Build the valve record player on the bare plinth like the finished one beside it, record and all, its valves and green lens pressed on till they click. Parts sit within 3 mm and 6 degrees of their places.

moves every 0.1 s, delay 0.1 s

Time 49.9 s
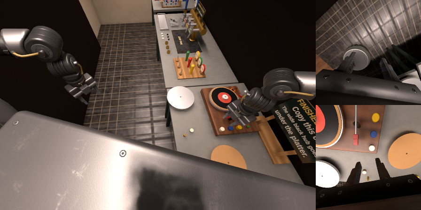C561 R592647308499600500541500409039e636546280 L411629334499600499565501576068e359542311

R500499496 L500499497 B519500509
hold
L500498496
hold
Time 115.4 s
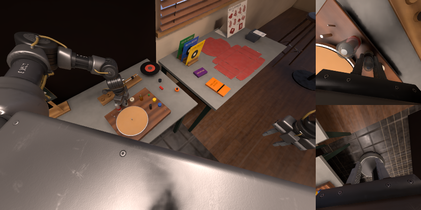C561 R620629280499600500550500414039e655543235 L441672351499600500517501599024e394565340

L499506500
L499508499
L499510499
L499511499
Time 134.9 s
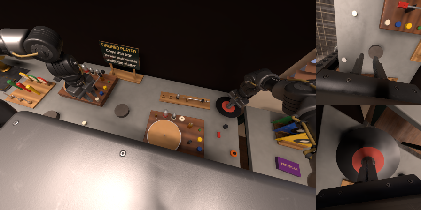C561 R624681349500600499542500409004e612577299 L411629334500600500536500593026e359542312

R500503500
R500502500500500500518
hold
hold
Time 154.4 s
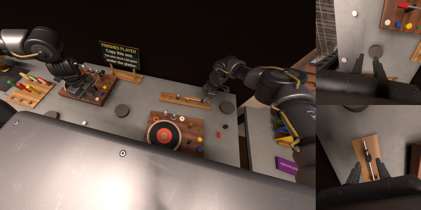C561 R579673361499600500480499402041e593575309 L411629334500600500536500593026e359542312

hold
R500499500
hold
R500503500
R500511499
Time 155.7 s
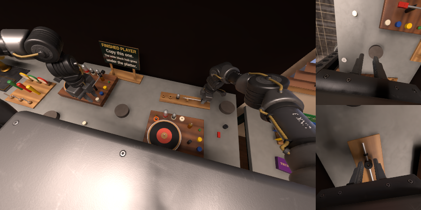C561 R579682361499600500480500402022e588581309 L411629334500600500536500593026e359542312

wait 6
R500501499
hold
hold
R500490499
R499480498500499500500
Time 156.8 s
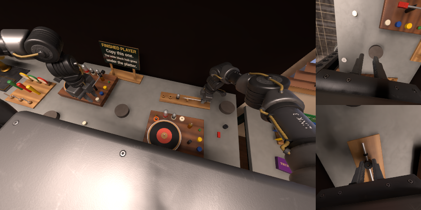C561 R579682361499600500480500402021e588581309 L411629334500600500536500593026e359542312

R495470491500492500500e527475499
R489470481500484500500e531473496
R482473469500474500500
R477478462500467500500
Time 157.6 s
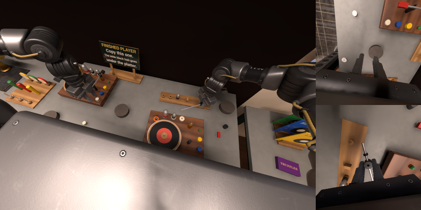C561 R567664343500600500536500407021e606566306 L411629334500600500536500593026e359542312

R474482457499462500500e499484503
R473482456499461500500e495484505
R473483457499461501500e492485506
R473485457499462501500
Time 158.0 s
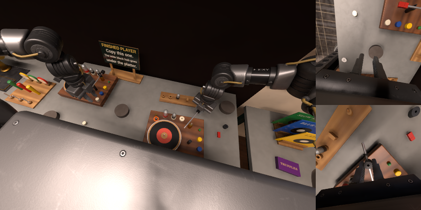C561 R557658326500600500577500436021e607560306 L411629334500600500536500593026e359542312

R478493464500468500500
R483504472500475500500
R490513484499486500500
R495517493499494500500
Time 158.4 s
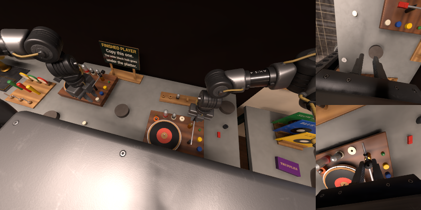C561 R549655312500600500597500475021e603558309 L411629334500600500536500593026e359542313

R499513499
hold
hold
hold
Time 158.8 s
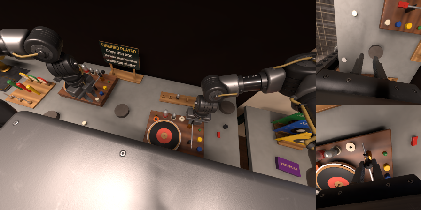C561 R547659310500600499598500481021e601562309 L411629334500600500536500593026e359542312

R500501500
R501503500499500501500
R501505500
R501505500
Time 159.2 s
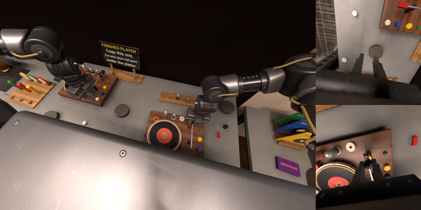C561 R547660310500600499598500480021e601562309 L411629334500600500536500593026e359542312

R500506500499500500500
R500506500
R499506500
R500506500
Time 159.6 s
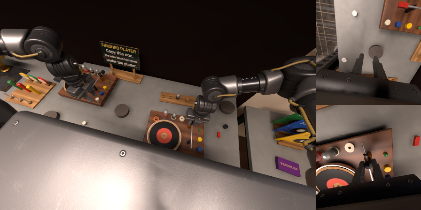C561 R547662311499600497598500480021e601564309 L411629334500600500536500593026e359542312

R500506500
R500506500
R500505500
R500505500
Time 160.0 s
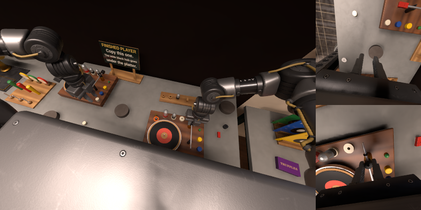C561 R547664311499600497598500480021e601566309 L411629334500600500536500593026e359542312

R500504500
R500503500
hold
hold
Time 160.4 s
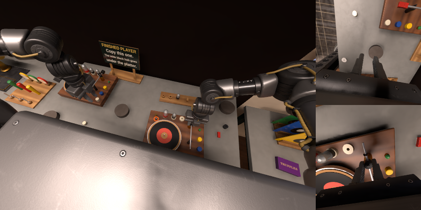C561 R547666311499600497598500480021e601567308 L411629334500600500536500593026e359542313

R500501499500500500514
hold
hold
R500500500
R501494500
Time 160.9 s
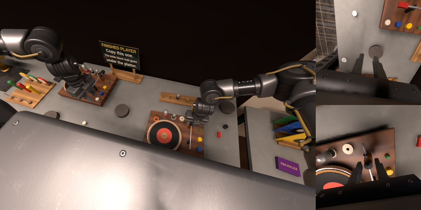C561 R547666310499600497598500480035e601567308 L411629334500600500536500593026e359542312

R502484501
R512476506500504500500
R528473515500511500500
R544477523500518500500
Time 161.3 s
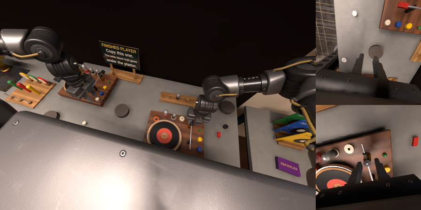C561 R550660312499600497597500478035e602564308 L412629334500600500536500593026e359542312

R556482529500521500500e540479478
R561487531500523500500e537482477
R563489533500524500500
R563488533500524500500
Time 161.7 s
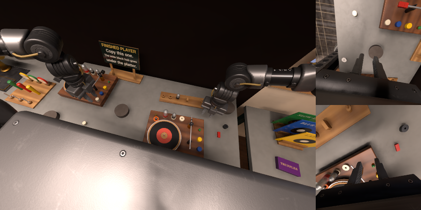C561 R570653323498600497587500451035e616555301 L411629334500600500536500593026e359542312

R562488532500524500500
R559489530500522499500
R554491528500521499500
R544492523501516499500
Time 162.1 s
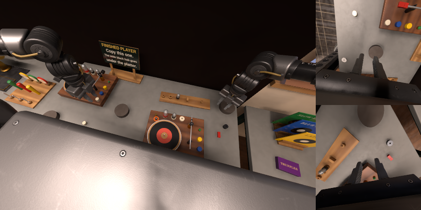C561 R594649335498600498568500427035e626552293 L411629334500600500536500593026e359542312

R531494517501512500500
R518496510500507500500
R508498504
hold
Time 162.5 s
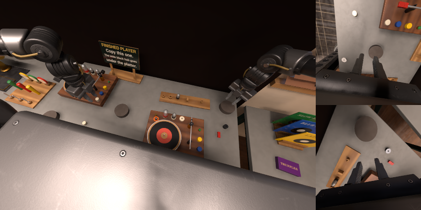C561 R605647341497600498557500418035e628551291 L411629334500600500536500593026e359542312

hold
B499500500
B492500500
B479500501
B463500501
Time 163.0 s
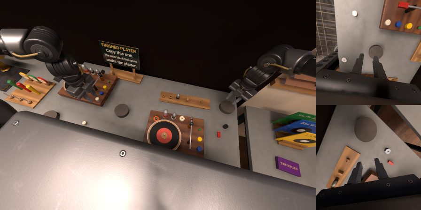C561 R605647340497600498557500418035e628551290 L411629333500600500536500593026e359542312

B451500501
B442500500
B439500500
B441500501
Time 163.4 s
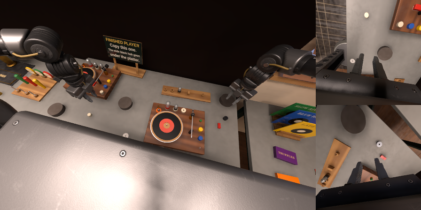C561 R605647340497600498557500418035e628551291 L411629334500600500536500593026e359542312

B448500501
R501502503500500500500 B459500501
B474500500
hold
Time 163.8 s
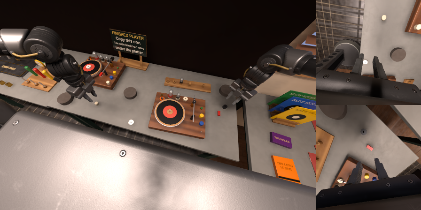C560 R605647341498600499557500418035e628551292 L412629334500600500536500593026e359542313

L501501504499499500500
hold
hold
hold
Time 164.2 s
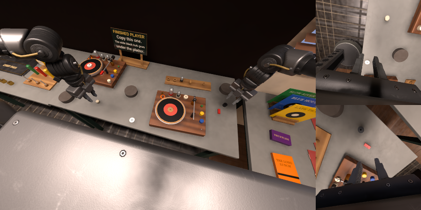C561 R605647340498600498557500418035e628551290 L411629334500600500535501594026e359542312

hold
hold
hold
L501501502
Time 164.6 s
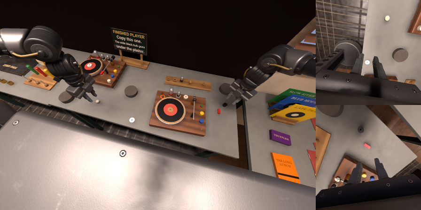C560 R606647341498600499557500418035e628551292 L411629334500600500535500594026e359542313

hold
hold
R500500499500506500500
R500501500500513500500
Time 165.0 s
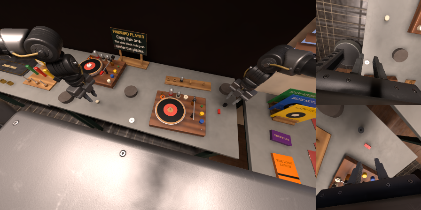C561 R605647340498600498557500418035e628551291 L411629334500600499535501594026e359542312

R501503501500523500500
R501504502500530500500
R501505501500536499500
R501505501500538499500
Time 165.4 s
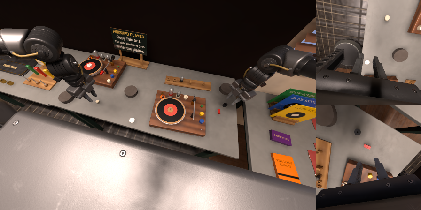C561 R606648341497600499533500406035e629553290 L411629334500600500535500594026e359542312

R501505501500540499500
R501505501500540500500
R501505502500541500500
R502506501500540499500e499507501
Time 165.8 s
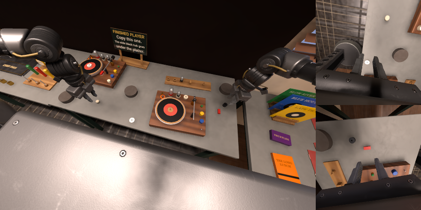C561 R606650341498600500481500402035e629557290 L411629334500600500535500594026e359542313

R501506501500541499500
R501505501500541499500
R501505501500541500500
R501505501499540500500e497502502
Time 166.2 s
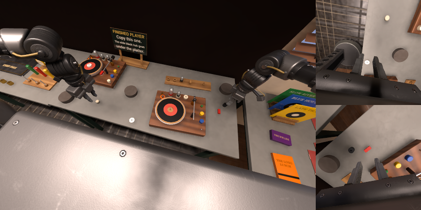C561 R607652342499600501433500425035e629560290 L411629334500600500535500594026e359542312

R501506501499540500500e497502502
R501505502500540500500e498502502
R501510501500541500500
R501515501500540500500
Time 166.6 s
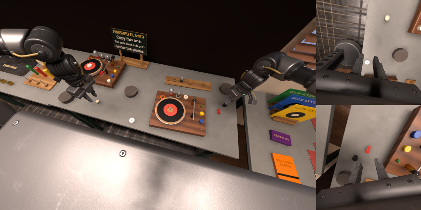C561 R607654342500600500405500470035e628562290 L411629334500600500535501594026e359542312

R501528500499535500500
R500540500499528500500
R500549500500517500500
R500551501
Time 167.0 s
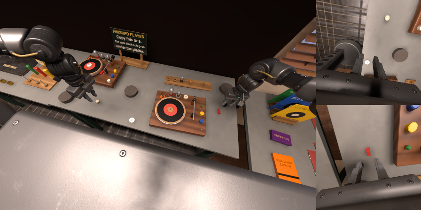C561 R607664343500600499401500517035e625570291 L411629334500600500535500594026e359542313

R500543500
R500530500
R500514500
hold
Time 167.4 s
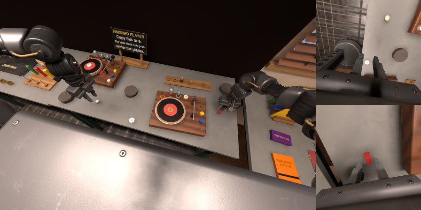C561 R607680343500600500403500523035e620580292 L411629334500600500535500594026e359542312

hold
R500500500
hold
R500504501
R500511501
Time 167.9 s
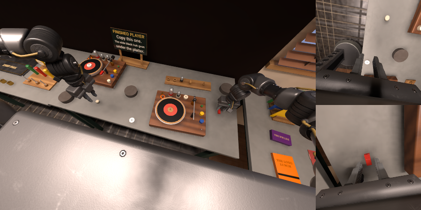C561 R607681343500600500403500523035e619581292 L411629334500600500535500594026e359542312

R500515501
R500516500
R500511500
R500507500
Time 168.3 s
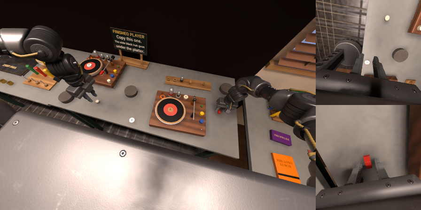C561 R607687343500600500403500523035e617584292 L411629334500600500535500594026e359542312

R500503500500501500465
hold
R500501500
hold
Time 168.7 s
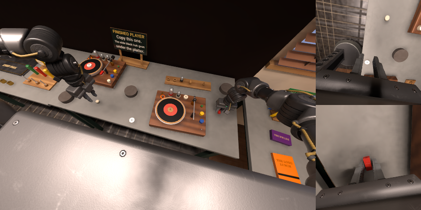C561 R607688343500600500403500524017e616585293 L411629334500600500535500594026e359542312

hold
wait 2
R500489500
R499478499500498500500
R495465497501492500500
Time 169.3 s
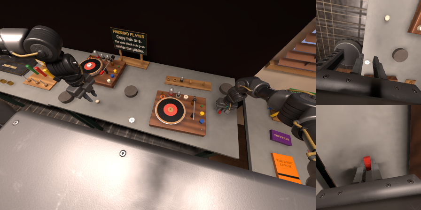C561 R607686343500600500403500524015e616585292 L411629334500600499535501594026e359542312

R489462494501485500500
R482468491502474500500
R477479489502466500500
R473488487502461500500e508487497
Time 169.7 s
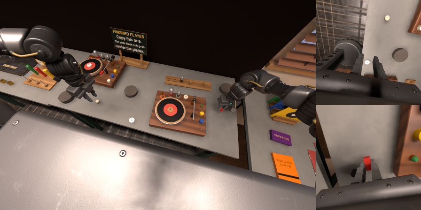C561 R602673341500600502400500499015e623577290 L411629334500600500535500594026e359542313

R472490486502460501500e506487499
R472491485503459502500
R472490485502460502500
R471490486502460502500
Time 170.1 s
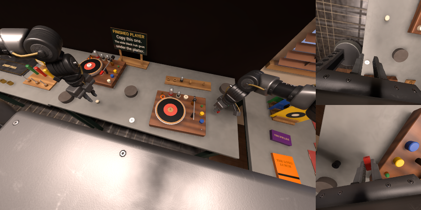C561 R592669335497600505415500448015e626573289 L411629334500600499535501594026e359542312

R471490486502460502500
R471491485502460503500
R471490485501460503500e498490505
R471490484501459503500e495489508
